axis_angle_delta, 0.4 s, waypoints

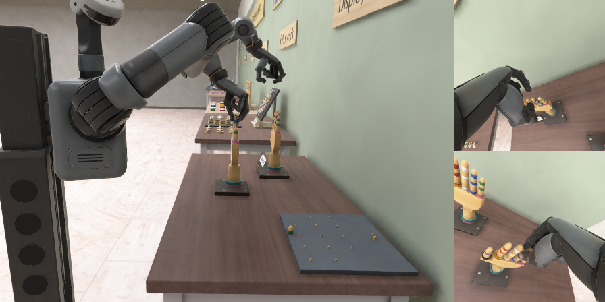R 497 98 1009, 1 2 -100, 85 -52 -1, 4, tips 17 36 123, 24 55 124, 6 57 124, -14 43 57. L 657 196 1123, 0 0 -100, -100 -3 0, 14, tips 17 -25 107, 26 -68 110, 6 -44 75, -13 -40 67. Base. Camera 130 -974 1156, 29 93 -23, 96 -29 3

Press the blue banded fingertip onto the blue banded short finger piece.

right position: -0.1 0.0 -1.7; rotation: -0.44 0.90 0.02 0.6; gripper: 0.0; thumb: 0.4 2.9 -1.4; index: -0.1 -1.5 -0.7; middle: 0.0 -1.5 -0.8; ring: 0.0 0.0 -0.1
left position: 0.1 0.0 0.0; gripper: 1.4; thumb: 0.0 0.0 0.0; index: 0.0 0.0 0.0; middle: 0.0 0.0 0.0; ring: 0.0 0.0 0.0
base: 0.0 0.0 0.0
